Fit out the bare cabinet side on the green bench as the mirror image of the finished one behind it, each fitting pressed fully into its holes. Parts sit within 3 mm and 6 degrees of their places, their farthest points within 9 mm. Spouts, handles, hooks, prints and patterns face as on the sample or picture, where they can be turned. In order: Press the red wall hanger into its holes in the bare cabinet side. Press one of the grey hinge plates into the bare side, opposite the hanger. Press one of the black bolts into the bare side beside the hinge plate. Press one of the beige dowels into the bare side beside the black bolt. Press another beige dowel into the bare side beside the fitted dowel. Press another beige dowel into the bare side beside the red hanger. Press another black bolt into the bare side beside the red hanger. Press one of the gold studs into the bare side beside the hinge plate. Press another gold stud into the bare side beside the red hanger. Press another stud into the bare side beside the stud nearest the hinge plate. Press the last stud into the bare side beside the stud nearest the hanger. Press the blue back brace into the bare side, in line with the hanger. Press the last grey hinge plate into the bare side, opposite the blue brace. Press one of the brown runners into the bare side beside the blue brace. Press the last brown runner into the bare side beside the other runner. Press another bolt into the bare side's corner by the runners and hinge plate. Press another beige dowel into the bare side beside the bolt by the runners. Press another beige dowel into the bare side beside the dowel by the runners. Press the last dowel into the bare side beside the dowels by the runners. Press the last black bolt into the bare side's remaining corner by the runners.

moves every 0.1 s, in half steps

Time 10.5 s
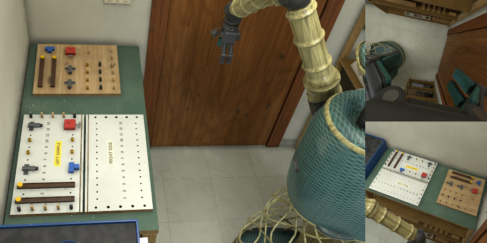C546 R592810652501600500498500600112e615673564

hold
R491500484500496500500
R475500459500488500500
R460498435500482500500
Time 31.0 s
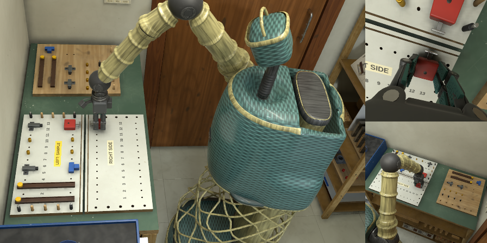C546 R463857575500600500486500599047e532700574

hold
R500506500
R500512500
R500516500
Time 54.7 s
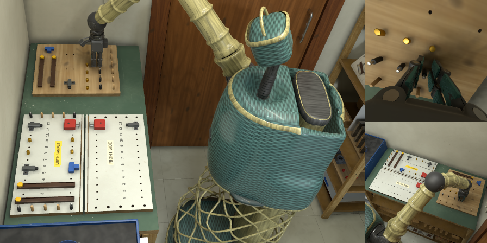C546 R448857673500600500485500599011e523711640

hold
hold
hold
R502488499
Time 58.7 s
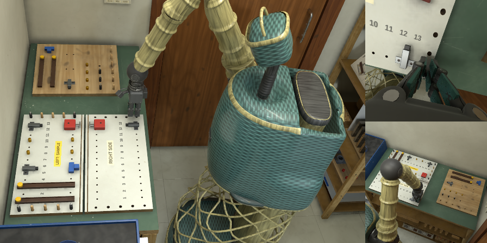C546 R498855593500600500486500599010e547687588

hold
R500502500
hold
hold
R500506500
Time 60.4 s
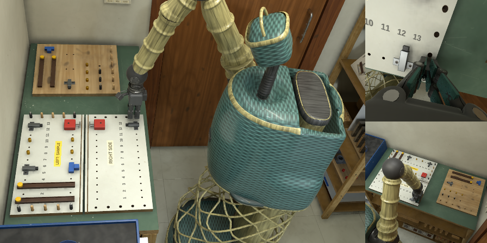C546 R498858593500600500486500599010e544689588

hold
hold
hold
R500496500500500500513
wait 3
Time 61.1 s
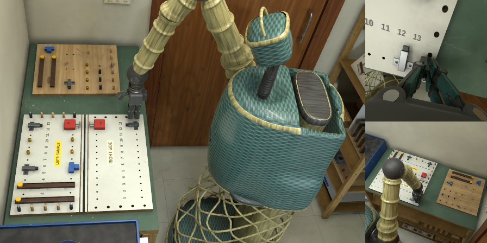C546 R498858593500600500486500599012e544689589

hold
R500498500
R500484500
R499452503
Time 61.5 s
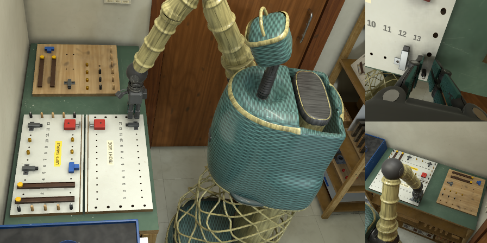C546 R498855593500600500486500599023e546688588

R494438526500500500507e556472502
R480448563e533482527
R466472592e502494554
R459492604
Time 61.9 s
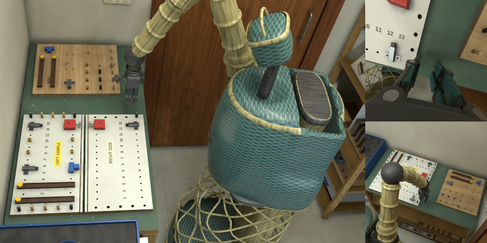C546 R492845608500600499486501599030e554684595

R462500605
R464500604
R462498605
R463500607
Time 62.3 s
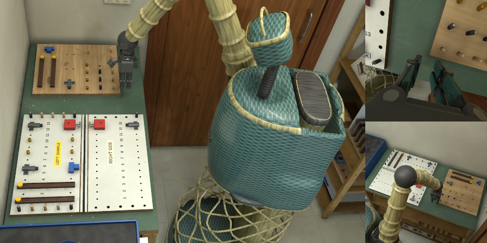C546 R484845631500600499486501599030e548686610

R463502607
R462500605
R462500605
R462500605503498501500
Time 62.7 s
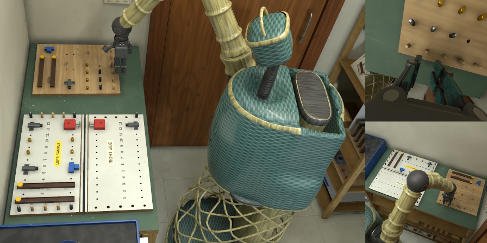C546 R476845655500600499486501599030e544691626

R462500605
R462500605
R462500605
R463500603e480532554
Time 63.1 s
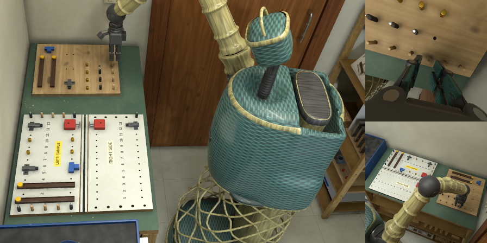C546 R468846678500600500485501599030e540697640

R462500601e480534552
R462500598e481538553
R468504588e483536548
R476510572e484534541
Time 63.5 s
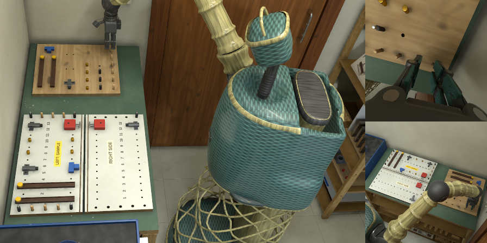C546 R460846698501600500486500599030e536705652

R482516546e486528528
R493520520e488518516
R498516501e491508505
Re496502500
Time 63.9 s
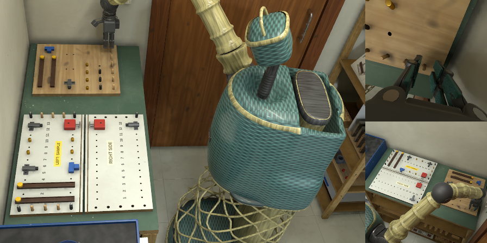C546 R458850703500600500486500599030e534710656

R501500497
hold
hold
hold
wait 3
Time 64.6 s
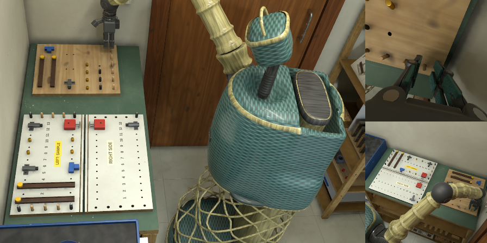C546 R458850703500600500486500599030e534710656

R499518498
R499534498
R499536498
R500524500
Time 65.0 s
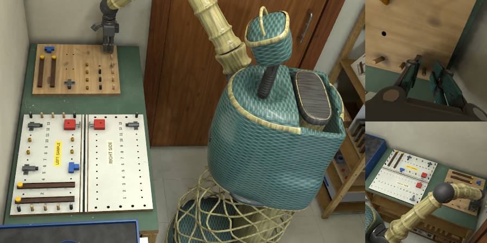C546 R458857703500600500486500599030e531713658

R502512499
R501506497
hold
hold
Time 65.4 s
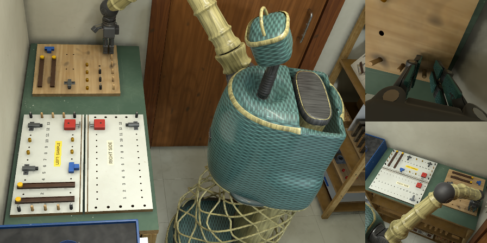C546 R458858703500600500486500599030e530714658

R502498499500500500469
hold
hold
hold
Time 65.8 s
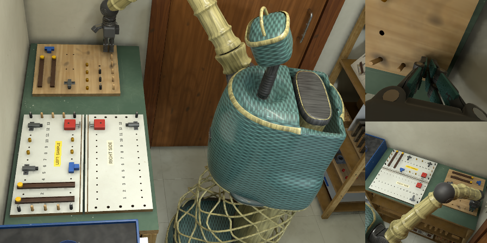C546 R458858703500600500486500599008e530714658

hold
hold
R499486498
R499472498
R502454499
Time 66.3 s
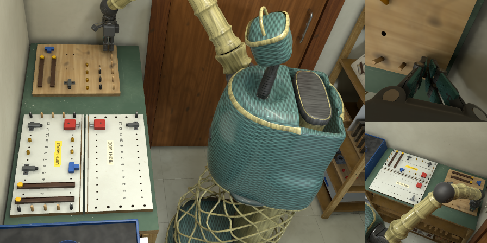C546 R458855703500600500486500599008e532712658

R503446494
R510444465
R518452433
R522468411
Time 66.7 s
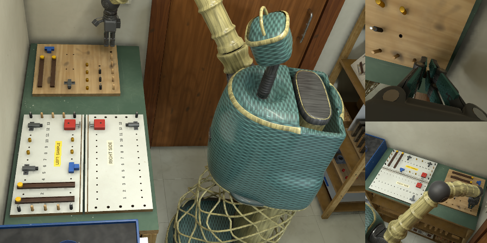C546 R460844695500600500486500599008e537704651

R525488400
R526500397
R526500397
R526500397e510474435
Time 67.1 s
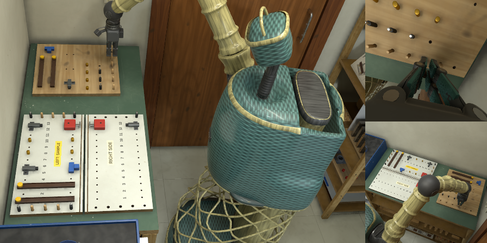C546 R466843674500600501486499599008e540696637

R527498396e510476435
R526498397e512476439
R527500399e513478440
R526500397e513482440
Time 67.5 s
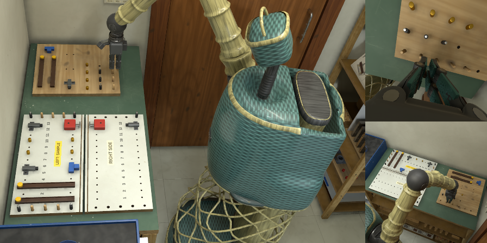C546 R472843651500600501486499599008e543691622

R524500398e515482439
R526500397e515484439
R526500397498502501500e517486439
R527500399
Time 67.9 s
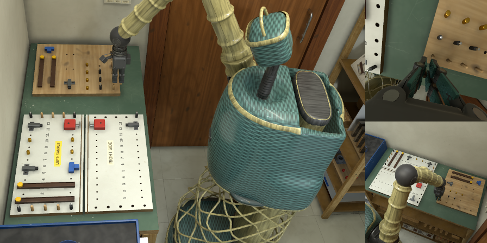C546 R477843628500600501486499599008e546687607

R527500399
R526500397
R524500398
R524506402
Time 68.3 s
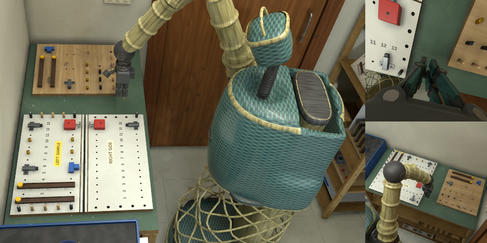C546 R483843606499600501486499599008e550685593

R521514413
R515530439
R506542465
R501538486
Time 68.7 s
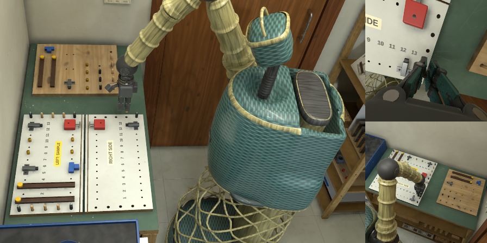C546 R487849592499600501486499599008e548687585

R501526497
R500512500
hold
hold
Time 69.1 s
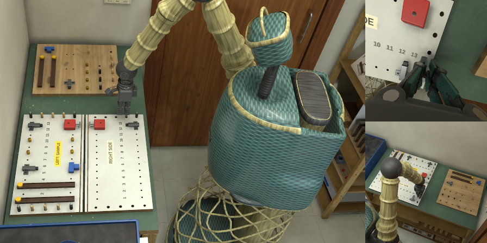C546 R487852592499600500486500599008e545689586

hold
hold
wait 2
R502504499
R504506500
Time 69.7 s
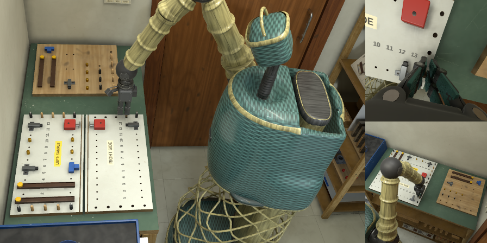C546 R487853592500600500486500599008e545689586

R503508501
R500510500
R500512500
R500512500
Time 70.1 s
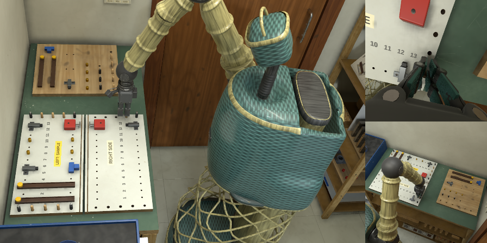C546 R487855592499600500486500599008e543690586

R502510499
hold
hold
R502514499
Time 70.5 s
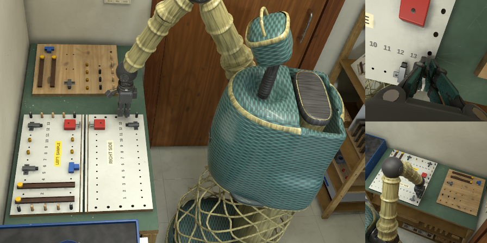C546 R487855592499600500486500599008e543690586

R502514499
hold
R502512499499500498514
hold
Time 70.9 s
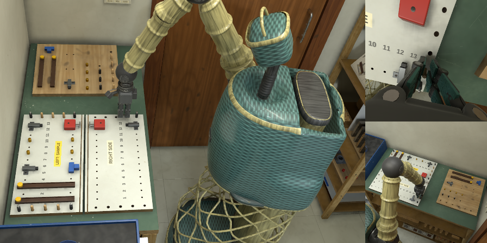C546 R487857592500600500486500599021e542691586

R500508500
hold
R502494499
R500480500
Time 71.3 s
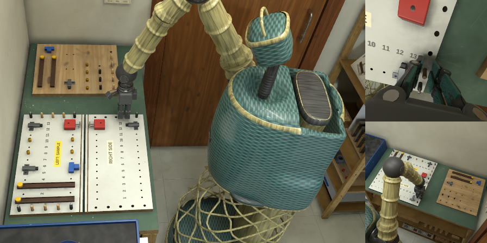C546 R487856592500600500486500599022e541691586

R500466500
R500464500
R500470500
R500484500
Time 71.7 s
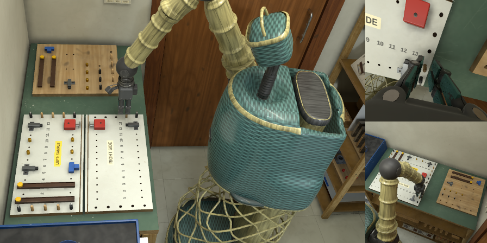C546 R487849592500600500486500599022e547688586

R500494500
hold
R500498500500500500478
hold
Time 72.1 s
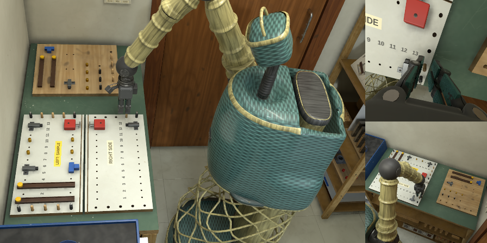C546 R487849592500600500486500599014e548687586

hold
hold
R501502497
R501510497
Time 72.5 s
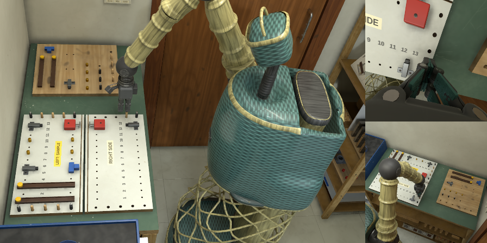C546 R487849592500600500486500599000e548687586

R500518500
R500522500
R500522500
R500526500
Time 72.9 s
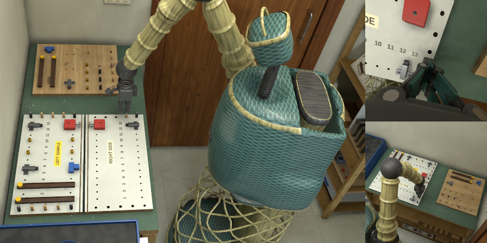C546 R487852592500600500486500599000e545689586

R500532500
R500530500
R500526500
hold
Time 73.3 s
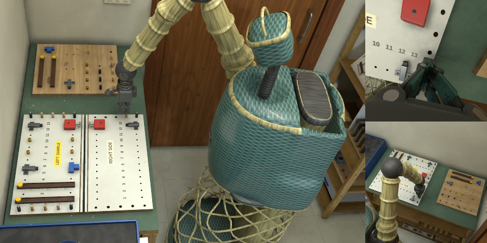C546 R487853592501600500486500599000e543690586

hold
R500510500e500502496
R500494500
R500484500
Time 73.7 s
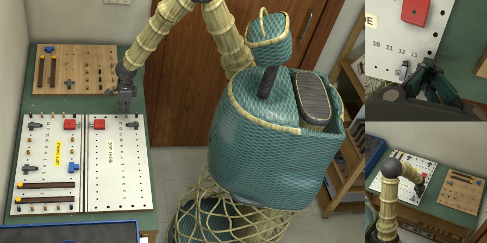C546 R487853592500600500486500599000e545690585

R503480501
R502488499
R500496500
hold
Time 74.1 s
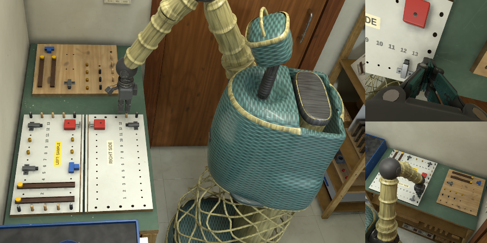C546 R487850592500600500486500599000e547688585

hold
R495484521
R487470543500500500530
R480474572
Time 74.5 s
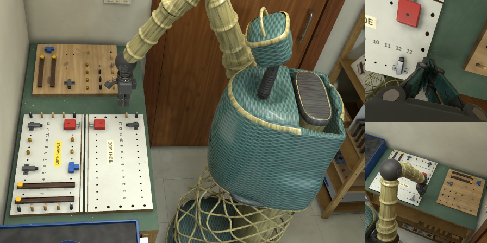C546 R485846598500600500486500599008e549687588

R475490591
R472498599
R472500599
R472500599
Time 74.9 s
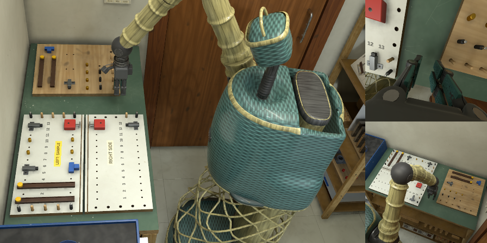C546 R480846620500600499486501599030e546687603

R474500599
R472500599
R472500599e483516553
R472500599503498501500e482518551
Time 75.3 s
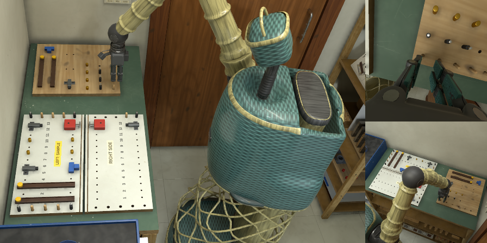C546 R474846642501600499486501599030e542691617

R471500598e484518554
R473500597e486520558
R474500599e486522558
R472500599e486524558
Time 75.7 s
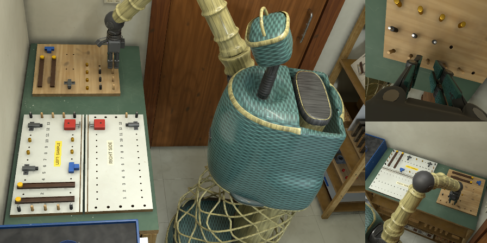C546 R467846664500600500486501599030e539695631

R474498599e488526557
R476500593e489528554
R475502584e488528550
R481508570e486526542
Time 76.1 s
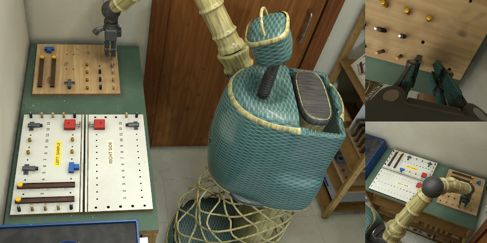C546 R462846684500600500486500599030e537701643

R485516552e486524533
R492520527e487520518
R498518508e489512506
R501510497e494504501
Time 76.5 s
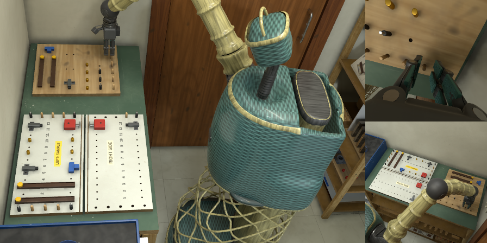C546 R460850689500600500486500599030e534705648

Re497500499
hold
hold
hold
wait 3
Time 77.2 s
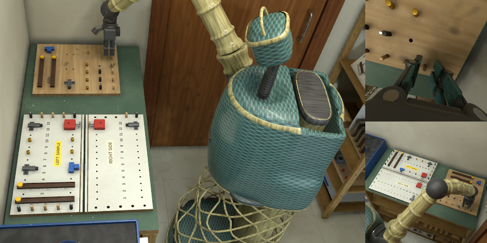C546 R460851689500600500486500599030e534705648

R499516498
R499530498
R500534500
R500526500
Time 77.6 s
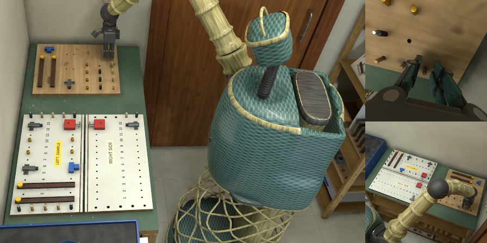C546 R460856689500600500486500599030e531708650

R502514499
R499506498
hold
hold
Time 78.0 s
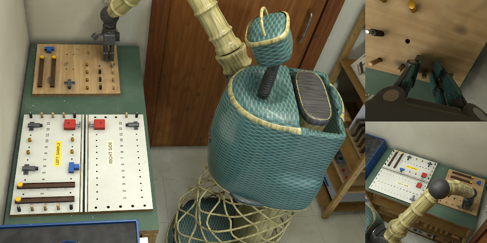C546 R460858689500600500486500599030e530709650

R502498499500500500470
hold
hold
hold
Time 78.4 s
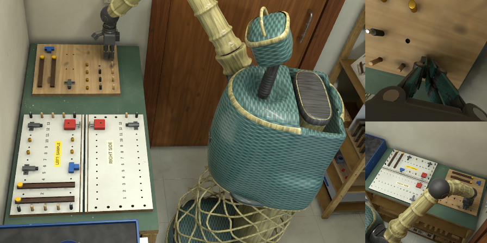C546 R460858689500600500486500599008e530709650

hold
hold
R500486500
R500472500
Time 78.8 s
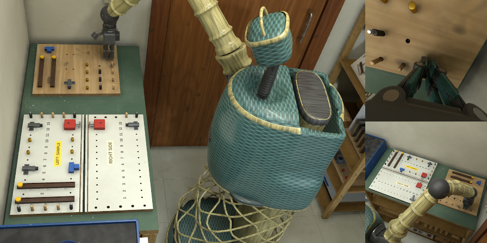C546 R460856689500600500486500599008e531709650

R501456497
R502448492
R506446465
R510452435
